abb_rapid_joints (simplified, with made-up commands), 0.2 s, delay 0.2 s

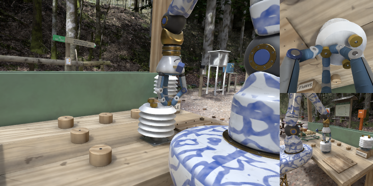R joints 5 7 1 133 -1 40 -38, 371 -23 136, 0 0 -100, 83 57 0, 17, tips 0 -17 146, 14 7 146, -14 8 146. Torso joints 521. Camera -109 438 266, 80 -57 -16, -58 -82 4
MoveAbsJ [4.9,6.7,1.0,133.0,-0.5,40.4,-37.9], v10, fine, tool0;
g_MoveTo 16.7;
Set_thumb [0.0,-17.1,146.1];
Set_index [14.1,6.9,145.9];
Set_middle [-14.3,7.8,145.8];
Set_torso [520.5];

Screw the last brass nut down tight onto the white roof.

MoveAbsJ [3.6,6.9,-0.1,132.6,0.0,40.6,-23.6], v30, fine, tool0;
g_MoveTo 1.7;
Set_thumb [0.0,2.8,135.4];
Set_index [-9.0,-4.9,130.9];
Set_middle [8.0,-4.9,130.7];
